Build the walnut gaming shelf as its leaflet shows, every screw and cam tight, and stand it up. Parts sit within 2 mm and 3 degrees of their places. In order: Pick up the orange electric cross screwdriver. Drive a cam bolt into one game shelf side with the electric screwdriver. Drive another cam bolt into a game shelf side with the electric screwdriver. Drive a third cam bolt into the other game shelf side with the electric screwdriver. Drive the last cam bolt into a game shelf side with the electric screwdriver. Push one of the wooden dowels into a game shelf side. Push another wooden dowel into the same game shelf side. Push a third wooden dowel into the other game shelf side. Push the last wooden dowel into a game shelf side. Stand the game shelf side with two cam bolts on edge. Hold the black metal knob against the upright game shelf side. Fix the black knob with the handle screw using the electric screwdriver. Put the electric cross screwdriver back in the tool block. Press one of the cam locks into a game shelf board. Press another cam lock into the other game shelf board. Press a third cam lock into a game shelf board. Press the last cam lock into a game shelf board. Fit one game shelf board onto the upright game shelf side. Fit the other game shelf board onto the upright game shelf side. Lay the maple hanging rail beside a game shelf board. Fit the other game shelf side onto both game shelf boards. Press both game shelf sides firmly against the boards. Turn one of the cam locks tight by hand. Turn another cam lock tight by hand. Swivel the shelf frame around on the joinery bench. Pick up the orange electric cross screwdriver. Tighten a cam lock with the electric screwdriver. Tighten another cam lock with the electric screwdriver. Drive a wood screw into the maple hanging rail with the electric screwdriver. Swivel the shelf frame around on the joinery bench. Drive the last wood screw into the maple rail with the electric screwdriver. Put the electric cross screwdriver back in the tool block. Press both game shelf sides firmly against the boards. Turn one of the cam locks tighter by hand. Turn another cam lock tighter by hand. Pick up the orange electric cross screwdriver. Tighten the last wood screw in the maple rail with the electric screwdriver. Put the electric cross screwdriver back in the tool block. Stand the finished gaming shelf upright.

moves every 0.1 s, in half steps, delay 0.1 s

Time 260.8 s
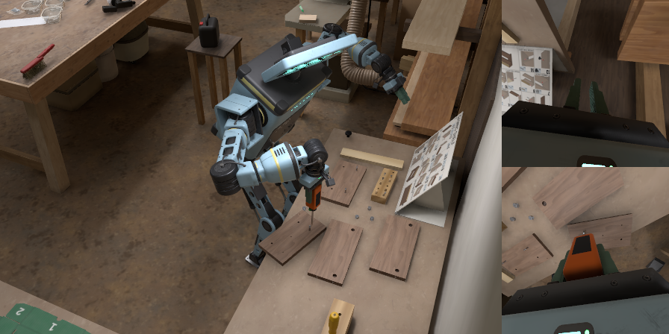C542 R544824567500600500431500428042e470782554 L667841731554571455564500577017e585794813

R604490563500508498500 Le498500501
R604490563500508500500
R602492562500508500500e615484528
R604486563500508498500e608480537
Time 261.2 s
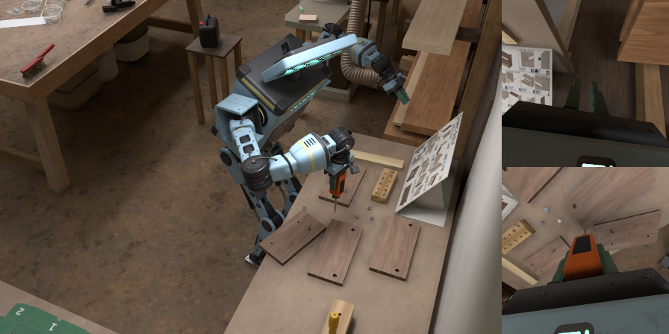C542 R570823582500600500426500433042e502778558 L667842731554571455564500577017e585794813

R604492563500508500500e606490545
R604494563500508500500e604490555
R604492563500508500500e600490564
R604490563500508498500e597488574
